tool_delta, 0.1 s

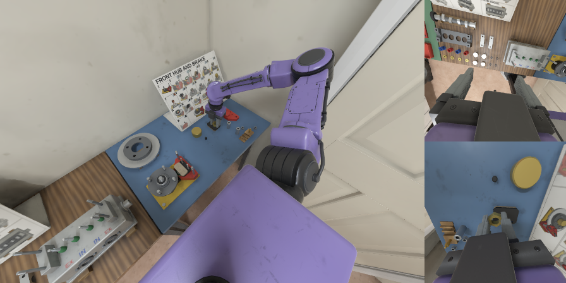R 17 591 516, 0 100 0, -85 0 53, 26. L -565 280 -121, 0 100 0, 70 0 72, 94. Base. Head -46 56. Camera 659, 0 83 56, 100 0 0

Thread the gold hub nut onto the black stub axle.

R566503480500501467492 L500500500 E501500
